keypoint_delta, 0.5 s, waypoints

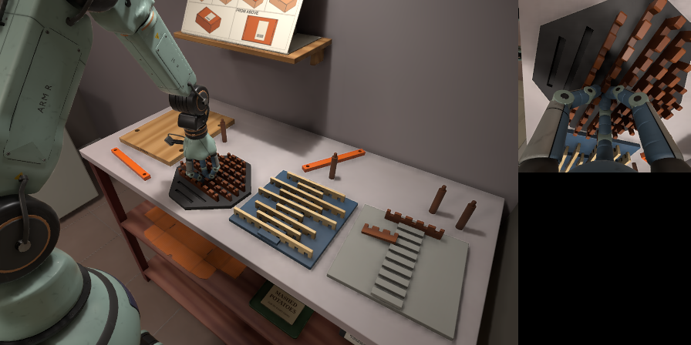R -174 569 694, 2 100 3, 70 -3 71, 2, tips 0 -14 146, 6 4 146, -5 4 146. Camera 1455, -2 63 78, 100 3 0

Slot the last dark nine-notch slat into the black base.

R503501504497499499491501492t500505498i494496497m506496497
